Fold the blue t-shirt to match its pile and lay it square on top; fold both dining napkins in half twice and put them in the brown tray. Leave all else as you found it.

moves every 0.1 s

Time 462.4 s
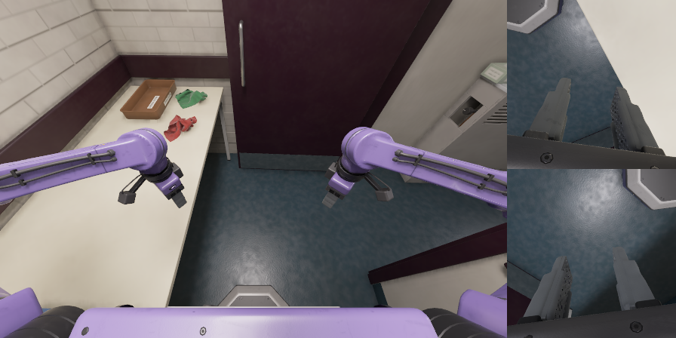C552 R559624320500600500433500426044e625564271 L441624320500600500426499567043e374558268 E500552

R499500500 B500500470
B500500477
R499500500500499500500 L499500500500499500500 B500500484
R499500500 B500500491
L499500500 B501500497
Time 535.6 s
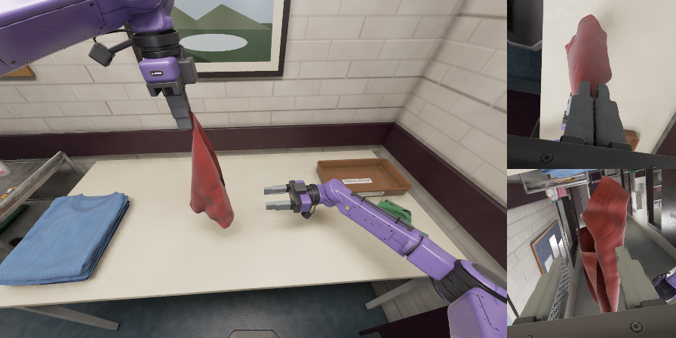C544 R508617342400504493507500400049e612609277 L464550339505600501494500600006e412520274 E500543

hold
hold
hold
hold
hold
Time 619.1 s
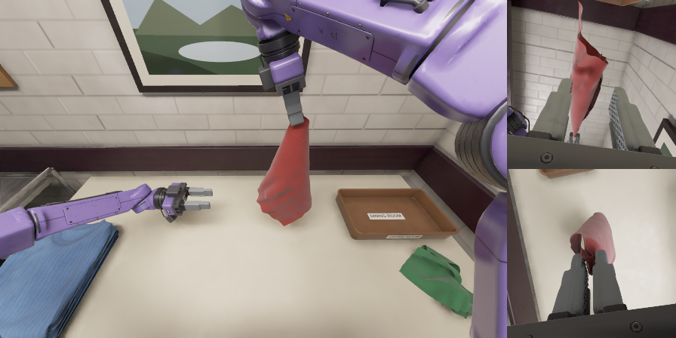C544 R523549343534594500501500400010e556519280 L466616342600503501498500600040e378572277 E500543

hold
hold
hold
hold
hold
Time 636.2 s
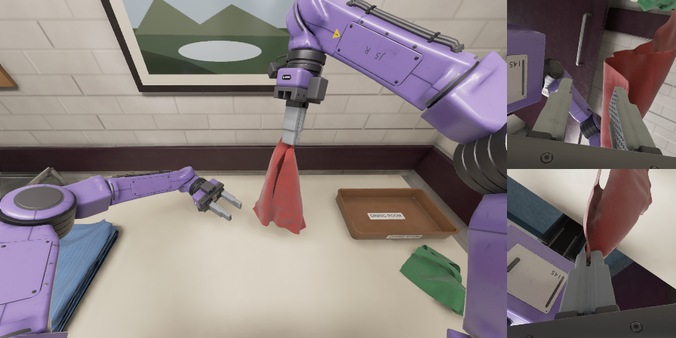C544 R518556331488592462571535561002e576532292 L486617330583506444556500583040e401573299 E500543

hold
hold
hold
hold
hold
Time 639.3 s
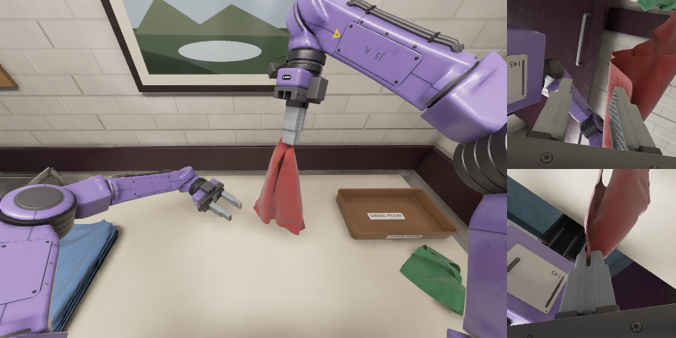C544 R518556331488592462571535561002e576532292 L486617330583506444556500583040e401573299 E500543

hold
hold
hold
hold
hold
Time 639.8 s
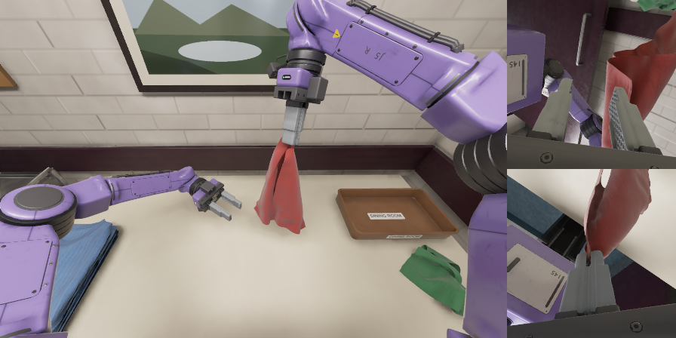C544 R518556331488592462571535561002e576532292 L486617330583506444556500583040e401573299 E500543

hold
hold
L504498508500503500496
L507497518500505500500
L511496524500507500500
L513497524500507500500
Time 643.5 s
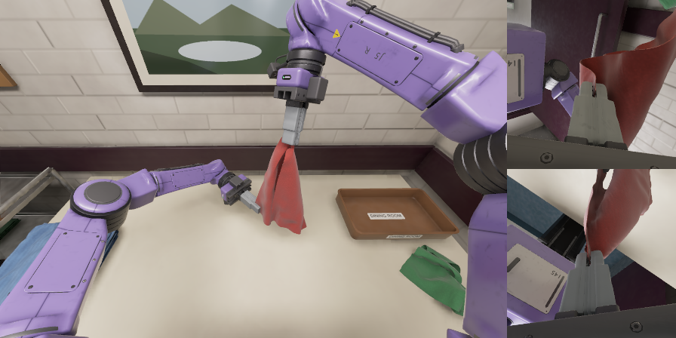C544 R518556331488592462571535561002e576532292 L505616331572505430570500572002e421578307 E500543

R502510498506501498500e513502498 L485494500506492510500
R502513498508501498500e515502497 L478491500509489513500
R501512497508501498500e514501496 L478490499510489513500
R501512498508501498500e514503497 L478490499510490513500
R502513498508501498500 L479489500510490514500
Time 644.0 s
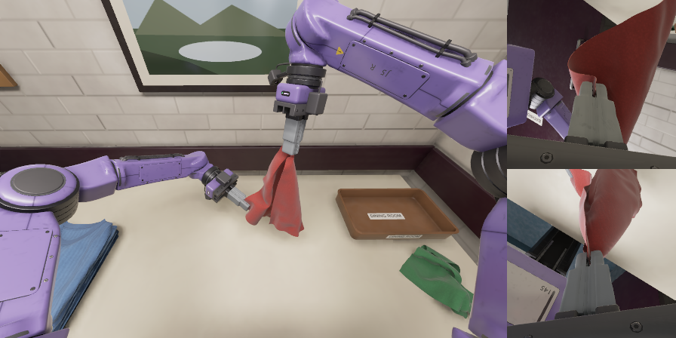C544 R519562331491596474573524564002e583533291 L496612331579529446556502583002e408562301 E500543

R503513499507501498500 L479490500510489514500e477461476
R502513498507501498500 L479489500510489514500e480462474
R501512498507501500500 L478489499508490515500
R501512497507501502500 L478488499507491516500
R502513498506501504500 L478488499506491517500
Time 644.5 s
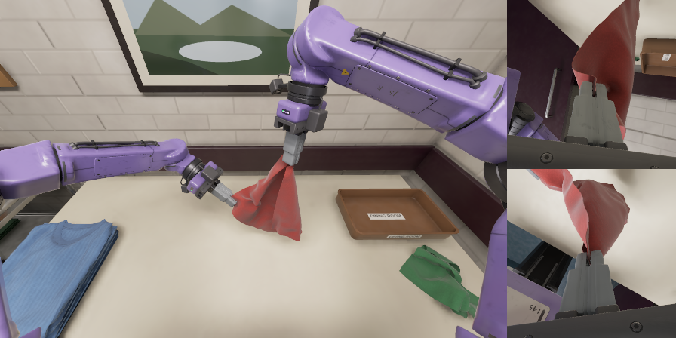C544 R520567330491598484574517565002e589536290 L487608331577552463543501590002e399546289 E500543

R503513498505501504500 L479488499506492517500
R503513498505501505500 L479487498506492517500
R502512497506501505500 L479487497506492517500
R501512497506501504500 L479487497506492517500
R501511497506501504500 L480487497505492517500
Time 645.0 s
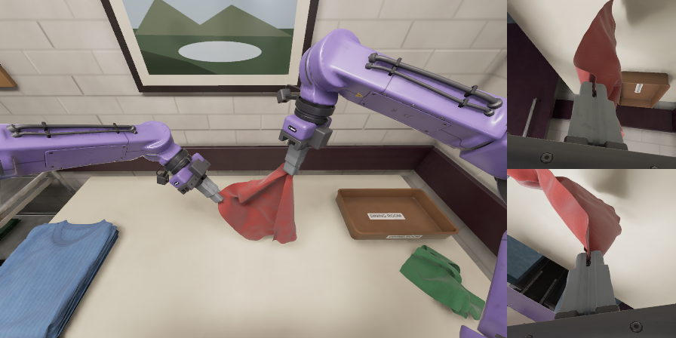C544 R521573329484598493574517565002e597542289 L476602330564574479529502596002e398531276 E500543

R501512498505501504500 L480487497505492517500
R501511498505501505500 L481488497505492518500
R501511498503500505500 L482488497505492518500
R500510498502500506500 L483488497503493519500
R499510498500500507500 L483488497502494519500
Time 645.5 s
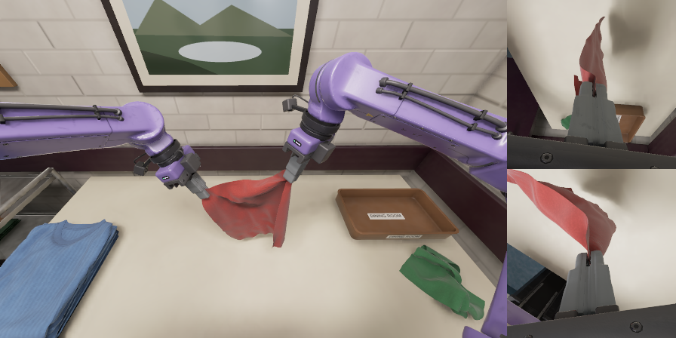C544 R521579328476597500573519565002e604547287 L467595329540591493516501599002e404519265 E500543

R498510498500500507500 L483489497501494519500
R498510499500500507500 L484490497501494519500
R497510499500500507500 L484490497501494519500
R496509498500500507500 L485489496502494519500
R496508498500500507500 L485489496502494519500e523490489
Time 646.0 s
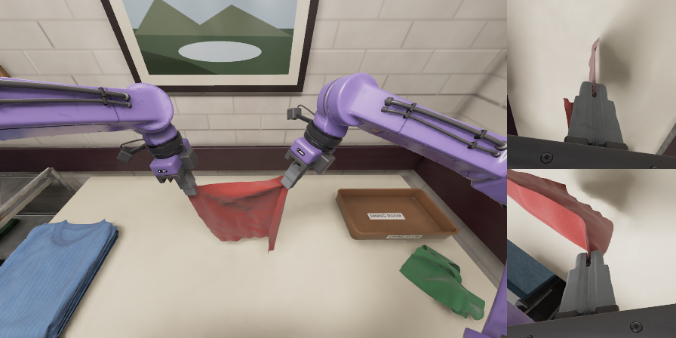C544 R519584327465594500571527565002e608553286 L459590327511599498505501600002e417510257 E500543

R496508498500500507500 L486490495501494519500e513495494
R495508498499500507500 L487491497501494518500e506498499
L491494498501496512500e504499500
R498502500500500502500 L495497500501498506500e502499500
hold
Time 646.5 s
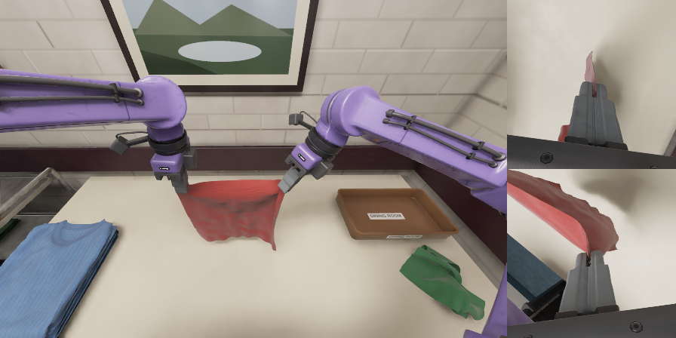C544 R518586327458591499568532565002e611557285 L455587326491600500499500600002e421509255 E500543

hold
hold
hold
hold
hold
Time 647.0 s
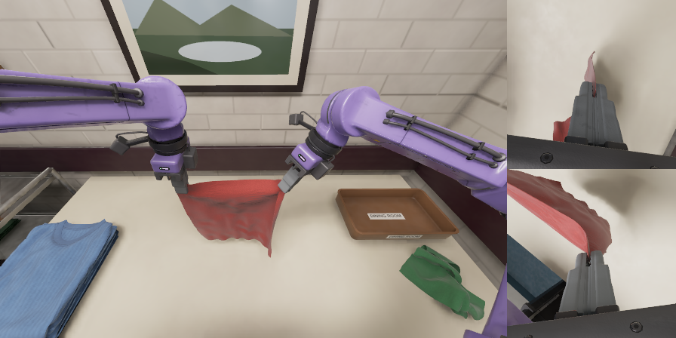C544 R518586327458591499568532565002e611557285 L455587326492600500499500600002e421509256 E500543

R501500500
hold
hold
hold
hold
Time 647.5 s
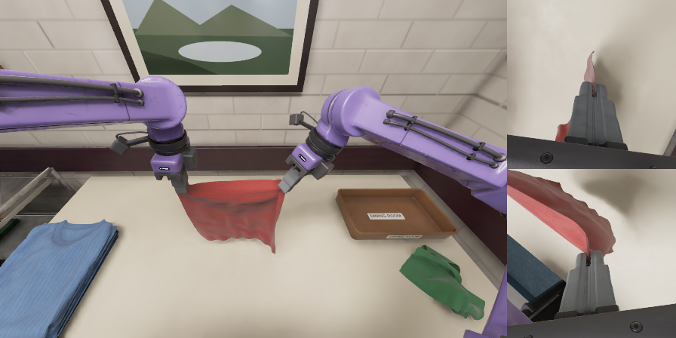C544 R518586327458591499568532565002e611557285 L455587326492600500499500600002e421509256 E500543

R500500500
hold
hold
hold
hold
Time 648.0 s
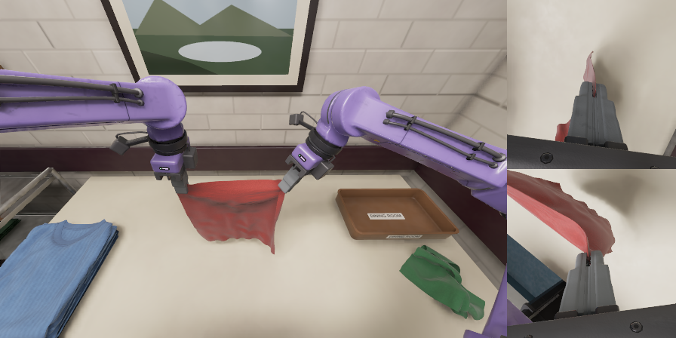C544 R518586327458591499569532565002e611557285 L455587326492600500499500600002e421509256 E500543

R500500500
hold
hold
hold
hold
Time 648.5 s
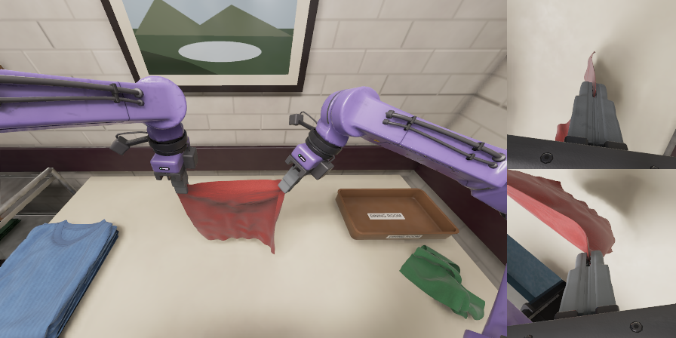C544 R518586327458591499569532565002e611557285 L455587326492600500499500600002e421509256 E500543

hold
hold
hold
R500502499502496502500 L500502498
R501504498505493504500 L499504497
R501506497506490506500e509516496 L499505496
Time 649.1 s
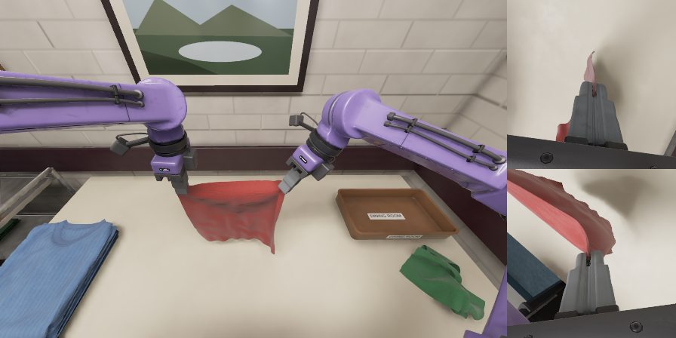C544 R518587326456590500565532569002e612558284 L455588326492600500499500600002e421509255 E500543

R501505496507490506500 L499504496
R501505497506489506500 L499504497e496502501
R501505497507489506500 L499505497e495502502
R500506497506490506500 L499505497
R500506497507490505500 L499505497
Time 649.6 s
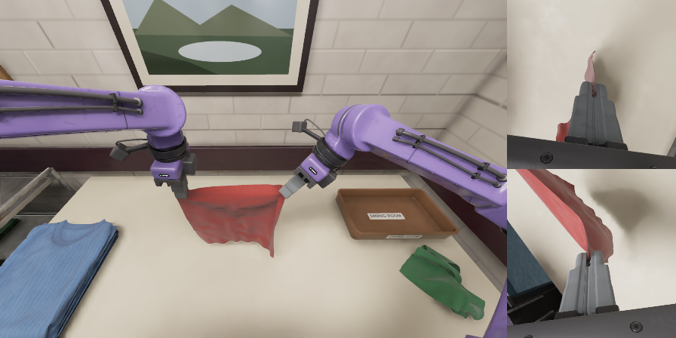C544 R518590325447585501549530582002e616565282 L455590324492600500499500600002e419509255 E500543

R501506496506490505500 L499504497
R501505497507489506500 L499504497
R501506497506489506500 L499505497
R500506497506490506500 L499505496e496502501
R501506497506490506500 L499505496
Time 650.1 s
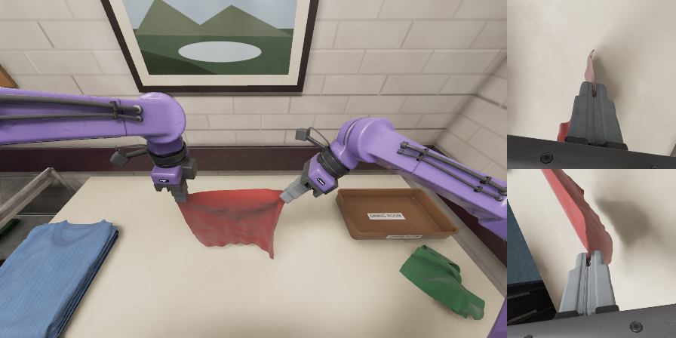C544 R519592324439580500532524592002e619570279 L454593323492600500499500600002e418509255 E500543

R501505497506490505500 L499504497
R501503498505493503500
L500501499
hold
hold
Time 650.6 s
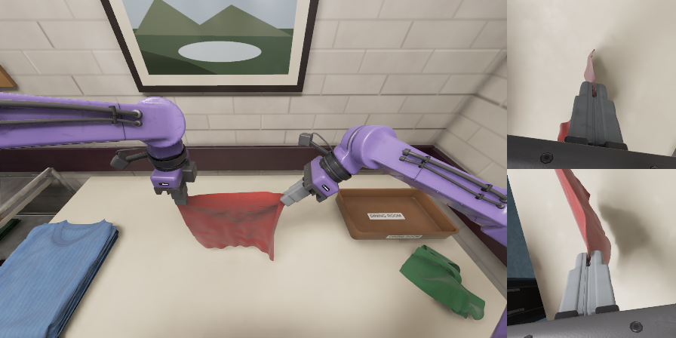C544 R519594323436577499522520596002e621572277 L454594322492600500499500600002e417510255 E500543

hold
hold
hold
hold
hold
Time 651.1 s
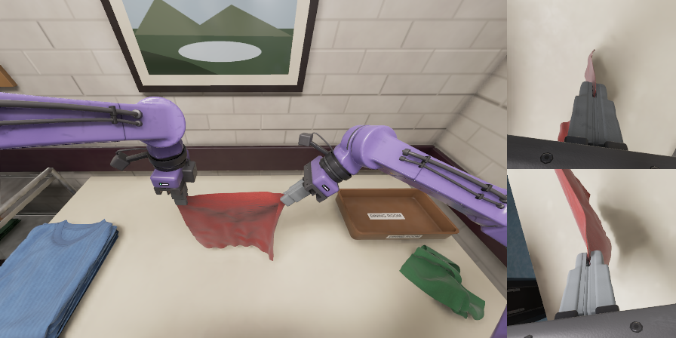C544 R519594323436577499522520595002e621572277 L454594322492600500499500600002e417510255 E500543

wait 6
R501511502498504499500 L499513502e491506511
R502522505496508498500 L499525506501500500500e483512521
R501530512497509497500 L499532512503500500500e482516527
R501529519499508496500 L499530519504500500500e492513525
R501524525501507496500 L499525525504500500500e501511524
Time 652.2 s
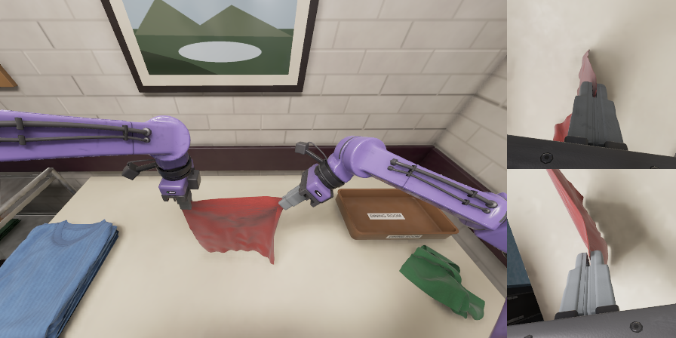C544 R519603326438579502532522592002e621574278 L454603326492600502499498600002e412514263 E500543

R501520529502506497500 L499520529504500501500
R501516532503505497500 L499517532504500501500
R501515534503504497500 L499515534504500500500
R500515534503504497500 L499515534504500500500
R500516534503505498500e489508513 L498516534504500500500e506505513
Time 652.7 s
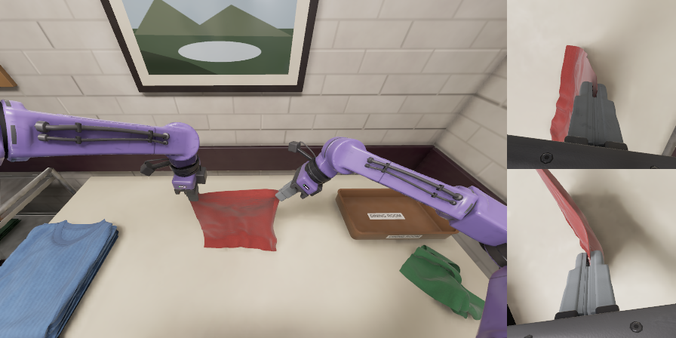C544 R519610339442581509539518590002e616576284 L454611338492599507499493600002e416519274 E500543

R500519532504504498500 L498518532504500501500e508513522
R501520530504504499500 L499520531504500501500e511513522
R501522529504504499500 L500522530504500501500e512514521
R501523529504504499500 L499523529504500500500e512513520
R501524528505504499500e490519508 L499524528504500500500e510516520
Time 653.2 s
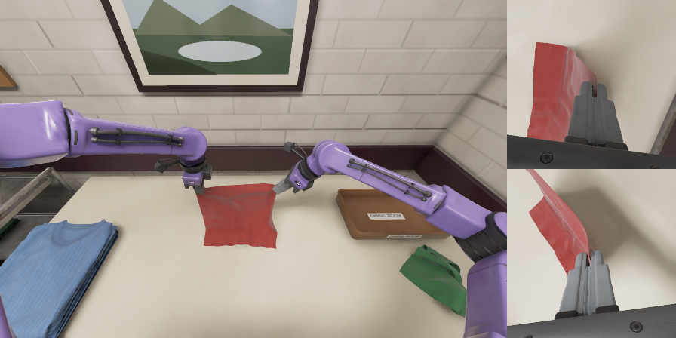C544 R518620354444581517545512588002e611580289 L454621354491599512499488599002e421525284 E500543

R501524528505503499500e488533506 L498524527504500500500
R500525527505503500500e484545505 L499525527505500500500
R501524526504503500500e480552502 L499524526
R501522522504503500500e477553499 L499522522504500501500
R500518517503503499500e472557495 L499518517
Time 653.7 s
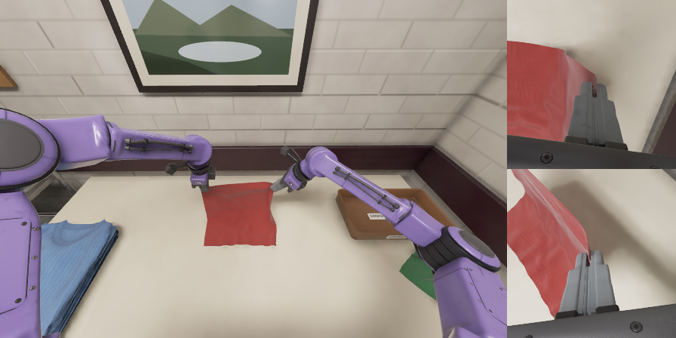C544 R518631366445580524548507587002e603600290 L454632365491598517499483598002e425534293 E500543

R497513514504502499500e456567492 L499516514503500500500
R501512510502503499500e449565488 L499512511502500500500
R503510506e462543489 L499507507
hold
hold
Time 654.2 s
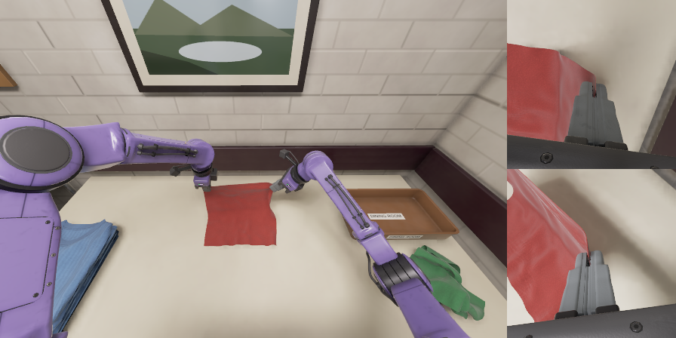C544 R518637370446580528551504586002e587622287 L454637370492598520499480598002e427537296 E500543

hold
hold
hold
hold
L498500500
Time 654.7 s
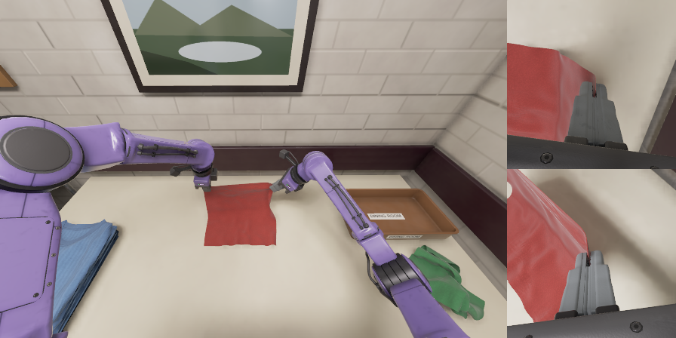C544 R518637370447580528551504586002e587622287 L454637370492598520499480598002e426537296 E500543

hold
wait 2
Le497501500
Le488506501
Le480511502
L500500500e476515502
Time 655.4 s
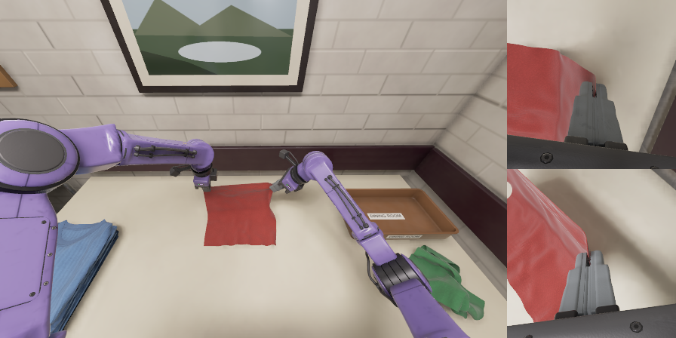C544 R518637371447580528551504586002e587622287 L454637370491598520499480598002e423539297 E500543

R500500498501504498500 L499500499502500501500e481511500
R501502495502510496500e513496497 L499502496505500501500
R501504491503515494500e520492495 L500504491507500500500
R502506487503518493500e522489496 L500507488507500500500
R501509484503518492500e519490496 L500509485507500500500
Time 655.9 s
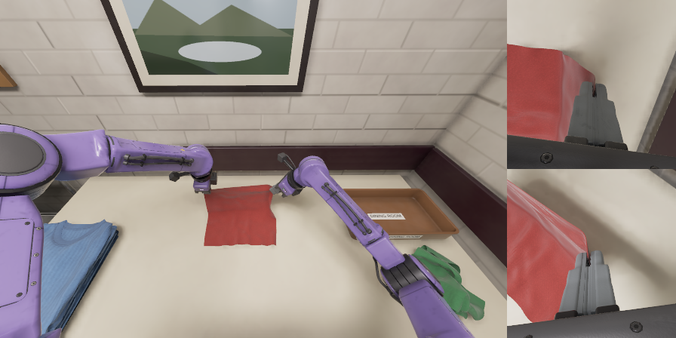C544 R518638368457582538564498577003e592620285 L454639367491596527499473596002e418540296 E500543

R500511483503518492500e516490498 L499512484507500500500
R500513481506513494500e518491494 L499514483510499501500
R501515479510505496500e523494488 L500516480514499501500e526480492
R502518476513499497500e528493483 L501518476516500501500e536479493
R503520474513496498500e528493481 L500520473516500501500e529488497
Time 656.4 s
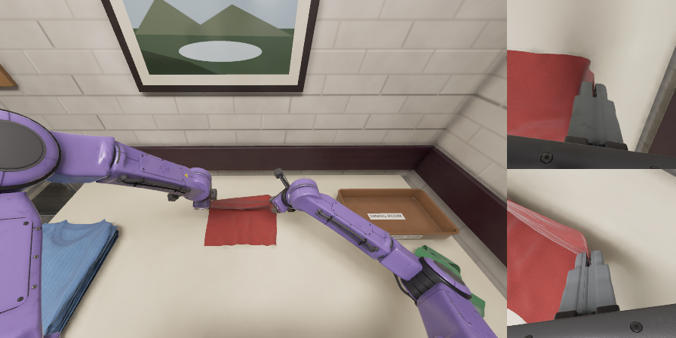C544 R519644359471579554575484565003e601617281 L454645359491590544498456590002e426532292 E500543

R502521473513495498500 L500522472515500501500e509503504
R501522474512494498500 L499523473515500500500e490516510
R500522474512494497500 L499522474516500500500
R500520473512492497500 L500520473517500500500
R501520472512491496500 L502519472517500500500
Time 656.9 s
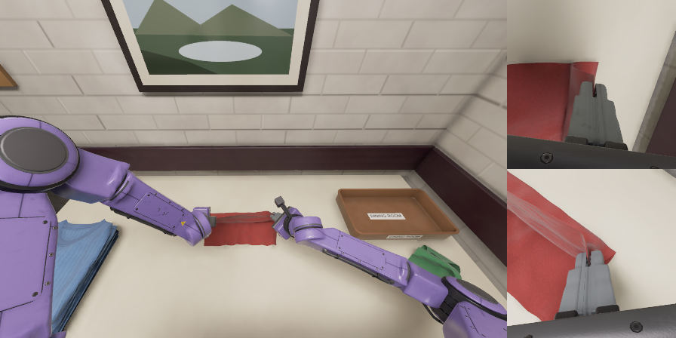C544 R519654347468568566568468566002e610618271 L454655347490576564499436577002e425539297 E500543

R502519471512490495500 L502519472517500500500
R501516475510491495500e510503478 L502516477515500500500
R500512482507493496500e506505482 L501512483511500500500
R500508488505496498500e502507484 L500507489507500500500
R500506491504497498500e500509484 L500506491505500500500
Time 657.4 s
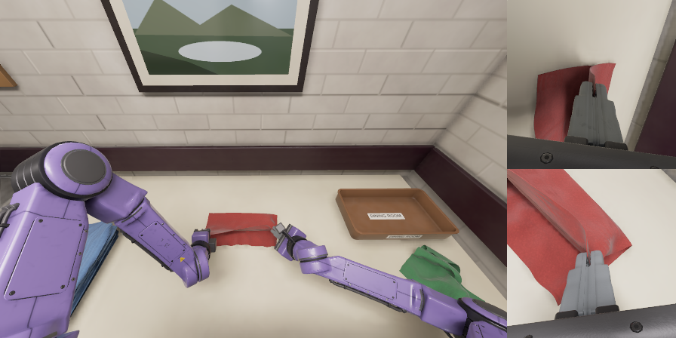C544 R519660338463561571557454569002e614619262 L455662337490562578499422562002e425552304 E500543

R496504491504496499500e494518476 L500505491505500500500
R490501490504495500500e480538457 L500505491505500500500
R498504491504497499500e468549436 L500505492505500500500
R507505495e472537445 L500504494
R510505498501501498500
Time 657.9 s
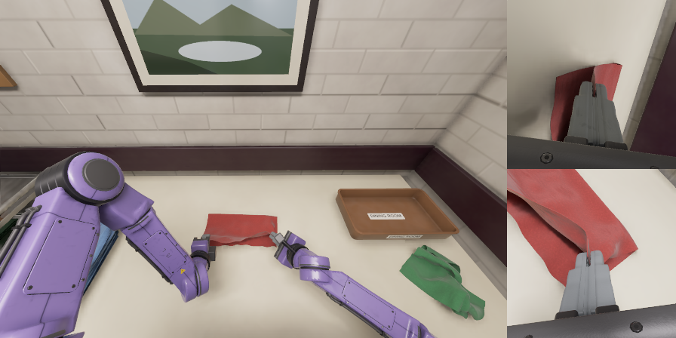C544 R519662334461557572552450569002e606634242 L455664334490556582499417556002e426559306 E500543

hold
hold
hold
hold
hold
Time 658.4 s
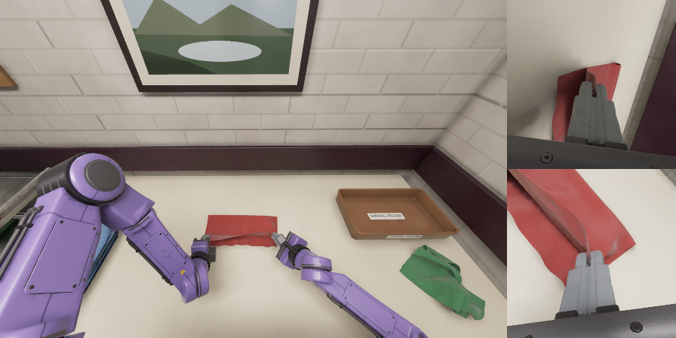C544 R519662334461557572552449568002e605635240 L455664333490556582499417556002e426559306 E500543

hold
R499500499
hold
hold
hold
hold
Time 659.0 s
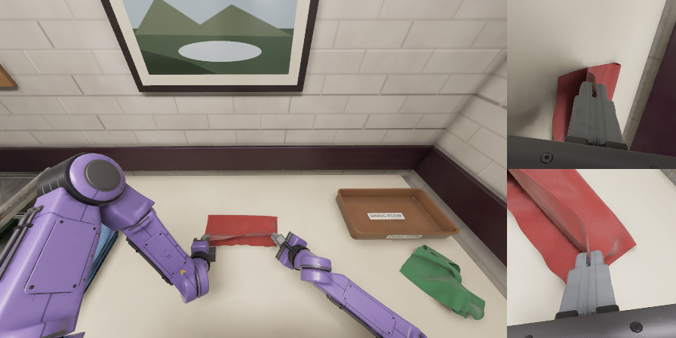C544 R519662334461557572552449568002e605635240 L455664333490556582499417556002e426559306 E500543

R500500500500500500532 L500500500500500500524
hold
hold
hold
hold
hold
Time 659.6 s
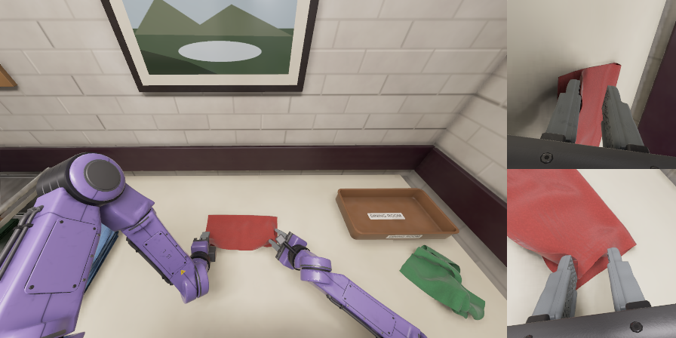C544 R519662334461557572552449568034e605635240 L455664333490556582499417556026e426559306 E500543

R503497495496505503500e502498499 L500497496499500500500
R506494491491509507500e505496500 L500495491498500500500
R507492489488512509500e506495503 L500493488497500500500
R506492490487513509500e505496506 L500493489496501499500
R505492493488514508500e502497509 L500493491495502498500
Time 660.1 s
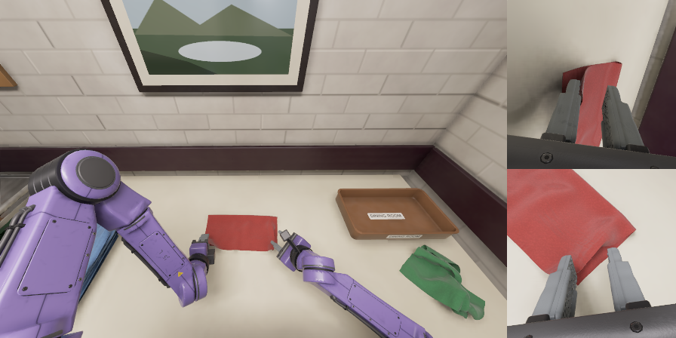C544 R521660330465563569566464566034e606633241 L455662330491559580499419559026e425556305 E500543

R504493494488514508500e500498510 L499494492495502498500
R503492495488514507500e499499512 L498494492494502498500
R504492495487515507500e498500513 L498494492494503498500
R504491497488515507500e498499515 L498493494494503498500
R504491498488515507500e498499516 L498493495494503497500
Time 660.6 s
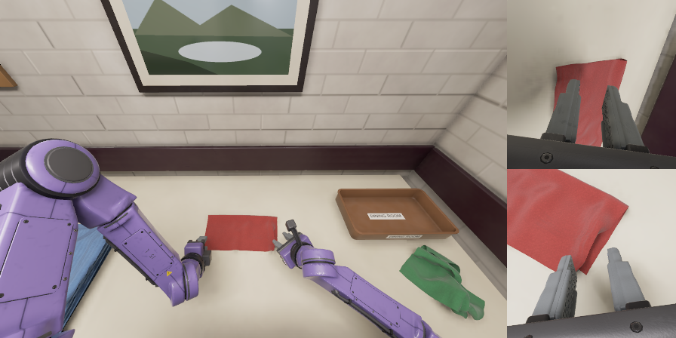C544 R523657328472572563583485554034e606633246 L454660326496566575499425566026e421549301 E500543

R504491499489515507500e498498517 L497493498494503497500
R504491499489515507500e497499517 L497493499493503496500
R504490500490516506500e496498518 L496492500492503496500
R504490500490517506500e495498519 L495490500492503496500
R504489501490517506500e495496521 L494490500492503496500
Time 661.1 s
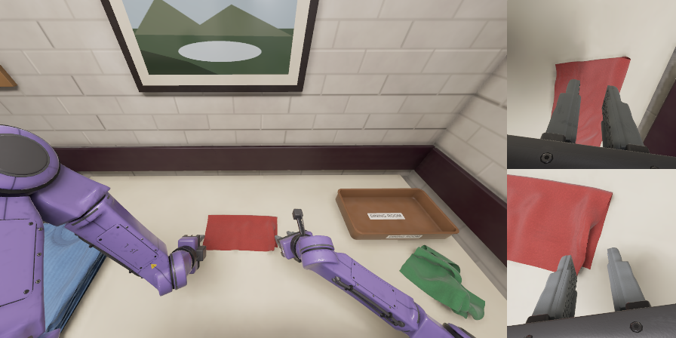C544 R525652327479580557595502532034e605632254 L453656326504574567498433574026e416539294 E500543

R504489501490517506500e496495521 L493490500491504495500
R504488502490517505500e497493522 L492489501491504495500e477482474
R504489502490517505500e497491523 L491488502491504495500e473486473
R504488502490517505500e499489523 L490488503492503495500e474489473
R504488503490517506500e500487523 L489488504492503495500e480488473
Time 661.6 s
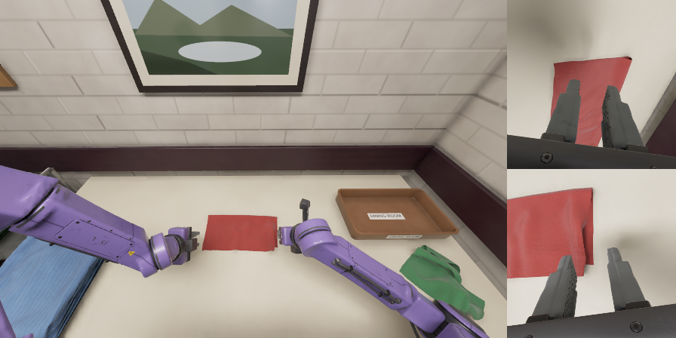C544 R527647328486587548599514504034e604628264 L449651326513582555498444583026e406531283 E500543

R505487504490517506500e502484524 L489487505491503495500e486487475
R505488504491516505500e503482522 L490487505491503496500e493487478
R503492503494511503500e502487515 L494491504494502497500e498490486
R501496501 L497496502e501495494
L499499500e501498499
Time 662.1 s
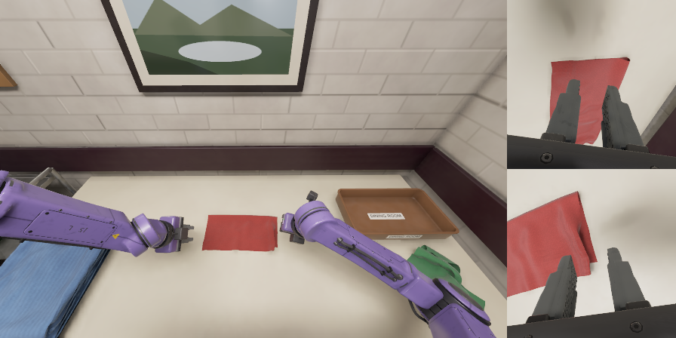C544 R529642330489591540596519482034e605622272 L445646328520587546498454589026e402526274 E500543

Le500499500
hold
hold
hold
R500500501
R500501501
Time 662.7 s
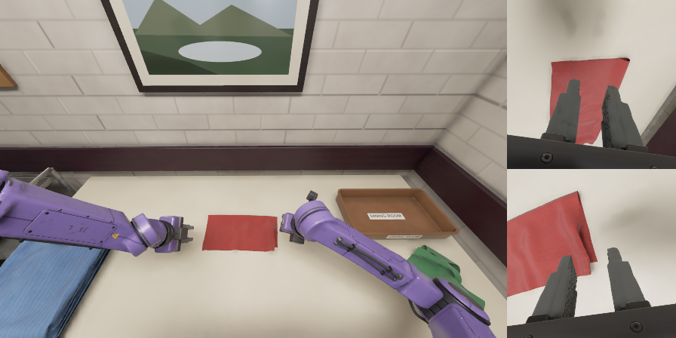C544 R529642330489591540596519482034e605622272 L445646328520587546498454589026e402526274 E500543

hold
hold
hold
B499500501
B491500501
B476500500
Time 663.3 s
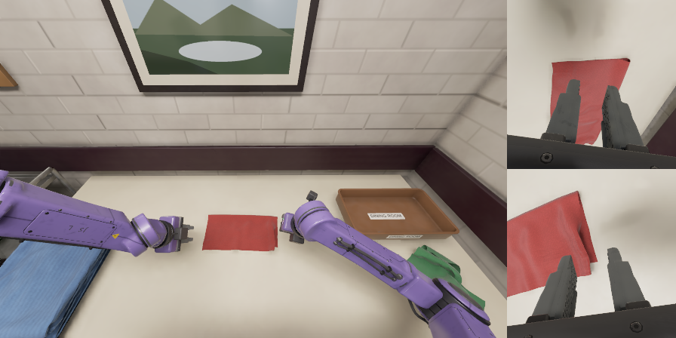C544 R528643330489591540596519482034e604622271 L445646328520587546498454589026e402526273 E500543

B460500500
B449500500
B444500500
B446500500
B455500500
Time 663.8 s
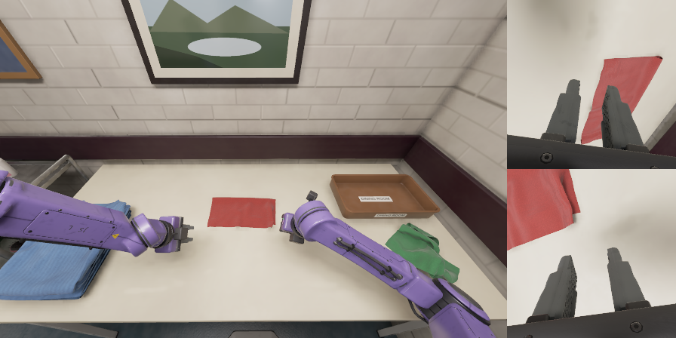C543 R528642330489591541596519482034e605623274 L445646328520586546498453588026e402526276 E500543

B469500500
B485500500
hold
hold
hold
